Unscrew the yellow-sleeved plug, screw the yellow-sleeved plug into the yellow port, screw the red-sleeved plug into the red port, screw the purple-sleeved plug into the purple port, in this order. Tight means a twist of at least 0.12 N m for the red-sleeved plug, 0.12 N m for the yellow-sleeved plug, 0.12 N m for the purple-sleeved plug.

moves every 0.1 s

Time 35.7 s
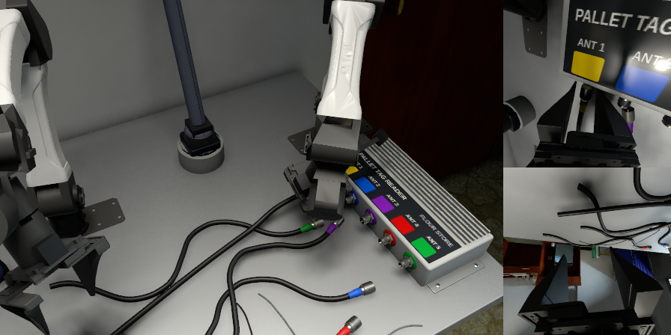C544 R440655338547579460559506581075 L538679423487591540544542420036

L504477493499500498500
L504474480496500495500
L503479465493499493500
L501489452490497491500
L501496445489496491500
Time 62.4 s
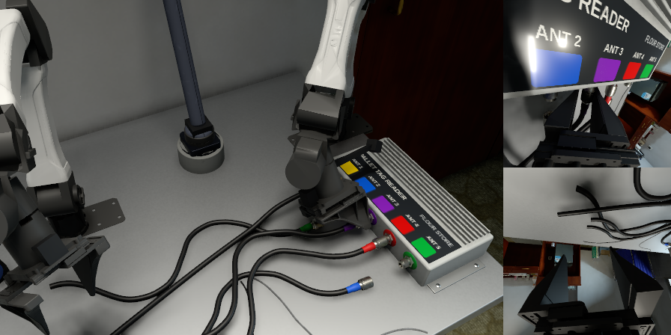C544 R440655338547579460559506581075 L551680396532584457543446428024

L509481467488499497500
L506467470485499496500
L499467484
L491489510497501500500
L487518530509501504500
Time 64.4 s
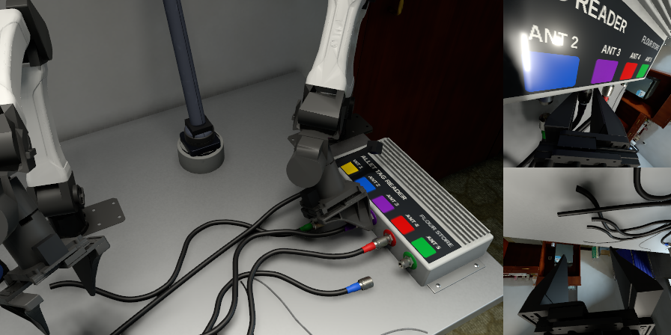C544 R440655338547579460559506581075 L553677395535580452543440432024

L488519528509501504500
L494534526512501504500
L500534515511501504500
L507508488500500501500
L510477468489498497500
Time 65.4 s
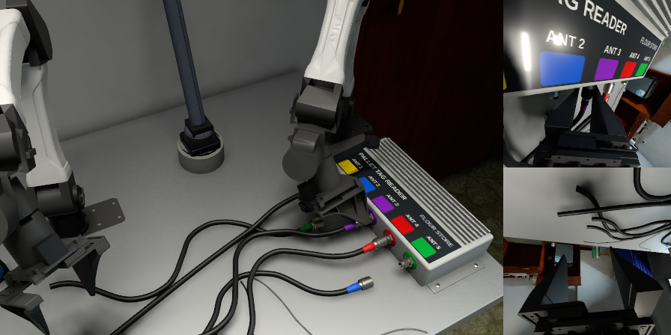C544 R440655338547579460559506581075 L551677397534580451542440432024

L501534516512501503500
L507507490501499500500
L510477469489498497500
L506466472486498497500
L501468481487499497500
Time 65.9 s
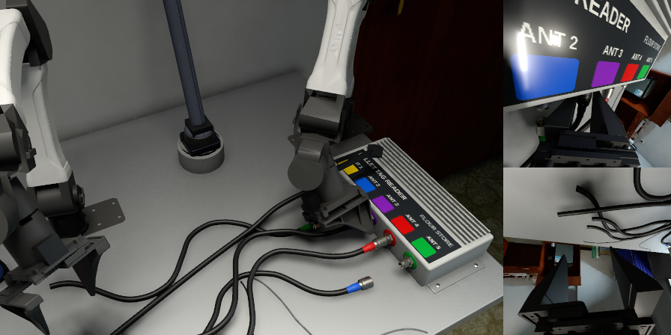C544 R440655338547579460559506581075 L554679394536579451542439433024

L496481493492500498500
L494496502497501500500
L496501502498500500500
hold
hold
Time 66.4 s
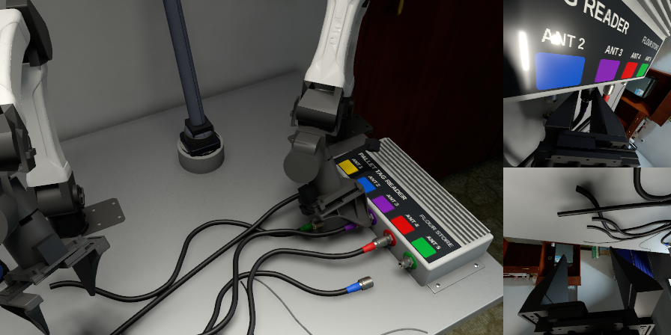C544 R440655338547579460559506581075 L552678396534580451542440432023

L496510515506500502500
L494521528513501504500
L496528528515501504500
L500529518513500504500
L506505492501499501500
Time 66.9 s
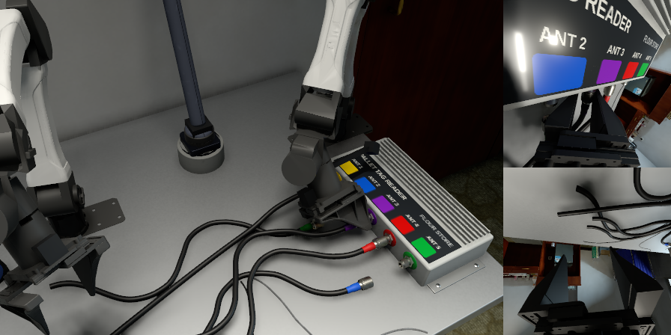C544 R440655338547579460559506581075 L551680396535579450541439432024

L509475470489498498500
L505463474487498497500
L499465487489499497500
L492490511499500501500
L490519530510501504500
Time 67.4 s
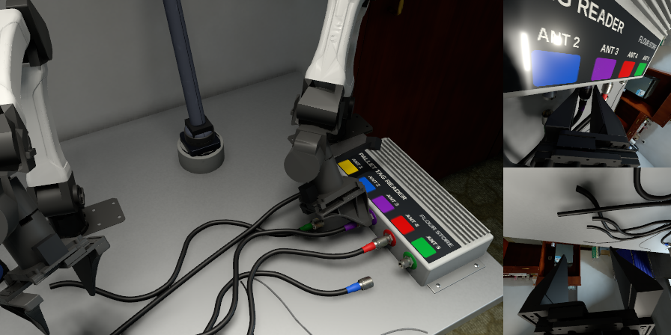C544 R440655338547579460559506581075 L552676396535580451542440432023

L495534528513501504500
L501534517511501504500
L507507491500500500500
L510477470489498497500
L506466472487498497500
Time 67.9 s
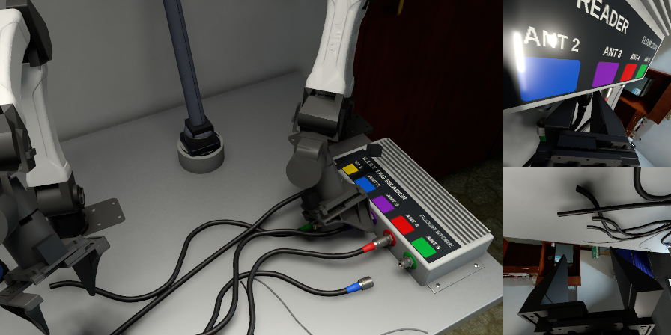C544 R440655338547579460559506581075 L554679394536578449541438434025

L501467480488499497500
L497480493492500498500
L496495502497501499476
L498500502498500499500
hold
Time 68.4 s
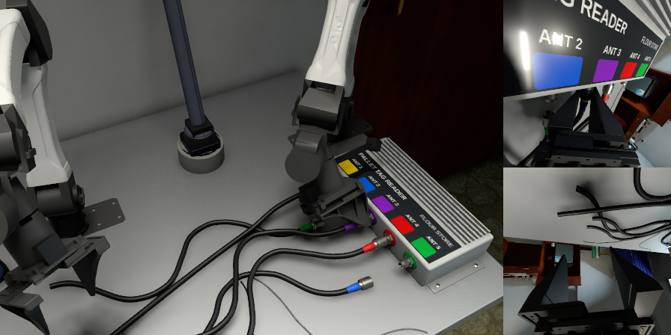C544 R440655338547579460559506581075 L552677396534580451542440432019

L501499499
L501499499500500500500
L501501500506500503500
L500502501513501506500
L499503502517502508500
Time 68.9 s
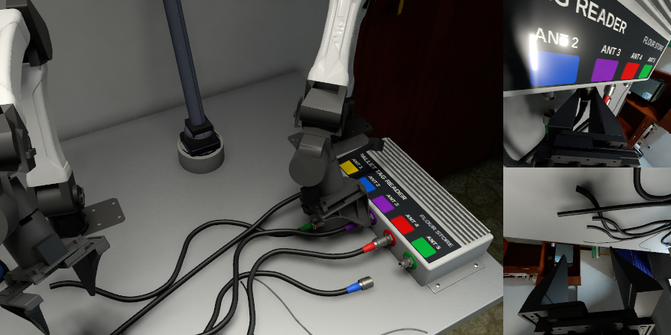C544 R440655338547579460559506581075 L552678396530586459545449427019

L499503502518502509500
L498502503519502509500
L498502503519501509500
L498502503518501509500
L498502503518501510500
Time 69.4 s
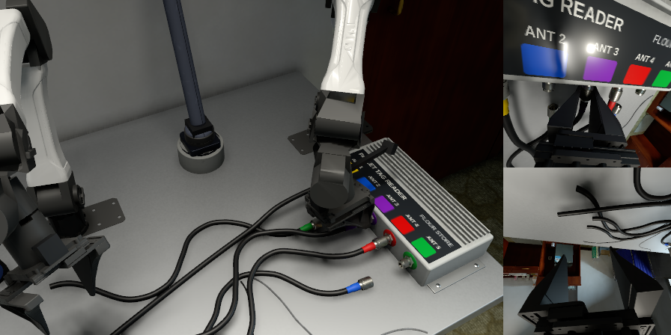C544 R440655338547579460559506581075 L552679397518597484549477416019

L498501503519502510500
L497501503519502510500
L497501503518501510500
L497501503517501510500
L497500502511501507500
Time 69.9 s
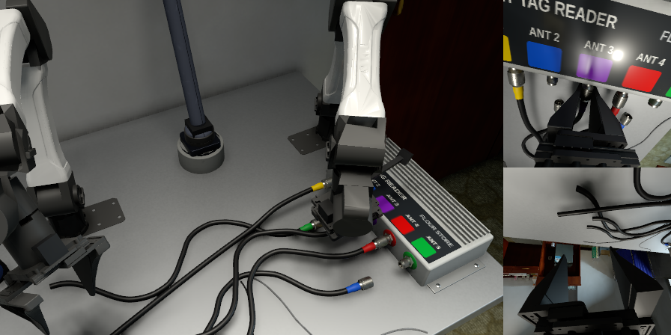C544 R440655338547579460559506581075 L552679398504599512549508413019

hold
L498500500
L498500500501501502500
hold
L498500500501501502511
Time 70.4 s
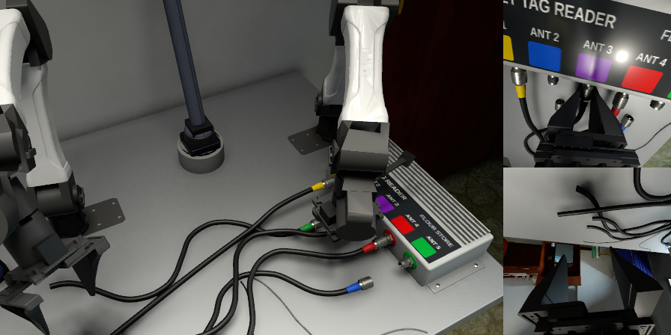C544 R440655338547579460559506581075 L552679398503599514549510413019

hold
hold
hold
L499499500499500500510
L500490498494499496500
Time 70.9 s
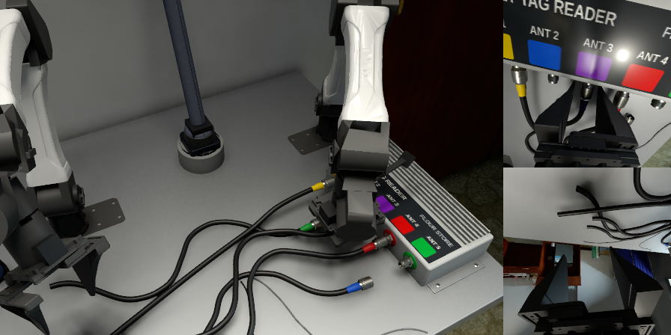C544 R440655338547579460559506581075 L551679398502599513548511413040

L502481497488498492500
L502476496484498490500
L501475495483499489500
L501477496484499489500
L501478497484498490500
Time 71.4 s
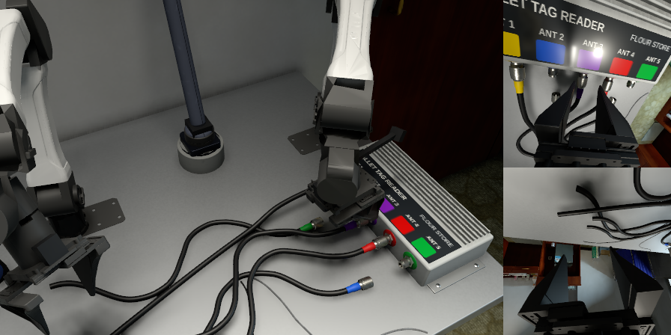C544 R440655338547579460559506581075 L552668396519598489550481415040

L501479498484498490500
L501479498483499490500
L502480498483499490500
L502481498483498490500
L501481498484498490500
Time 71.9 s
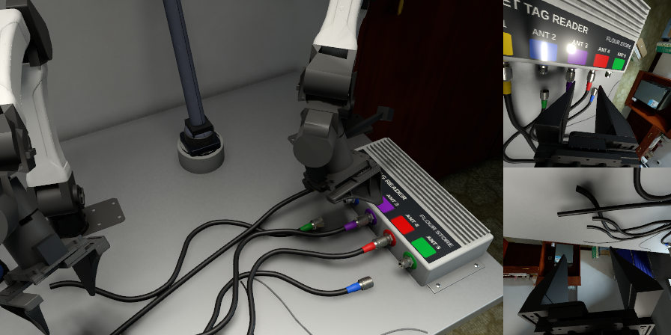C544 R440655338547579460559506581075 L552659395534587465546452425040

L501481498484498490500
L501481498483499490500
L501481498484499491500
L501487498489499494500
hold
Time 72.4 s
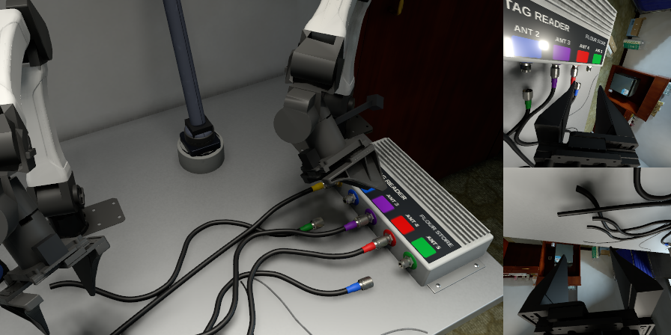C544 R440655338547579460559506581075 L553651395545573449539432438040

hold
hold
hold
hold
hold
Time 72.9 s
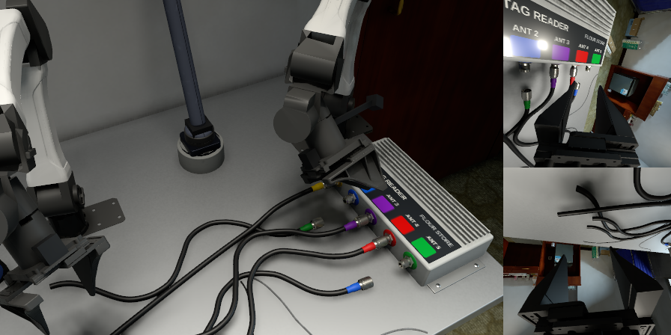C544 R440655338547579460559506581075 L553651395546573449539432438040

hold
hold
hold
hold
hold
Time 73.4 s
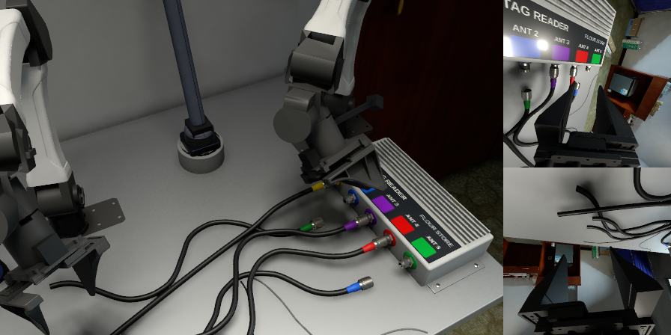C544 R440655338547579460559506581075 L553651395546573449539432438040

done
